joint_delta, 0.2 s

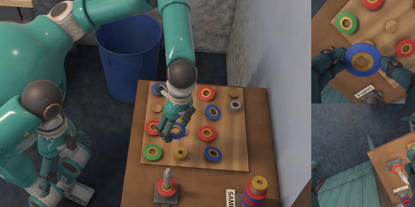R joints 154 80 -83 110 129 -105 -22, 393 -194 299, 0 0 -100, 0 100 0, 126, tips 0 -75 146, 12 74 147, -12 74 147. L joints 141 57 -98 91 -63 84 128, 535 100 152, -1 -1 -100, 36 93 -2, 49, tips 0 34 145, 12 -32 147, -12 -34 147. Torso joints 358. Base. Camera 768 -486 1089, -28 54 -79, 88 47 1

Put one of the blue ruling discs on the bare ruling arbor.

R500501500500500500500500 L508418516409514522500485t500487497i500511498m500512498 B500500500
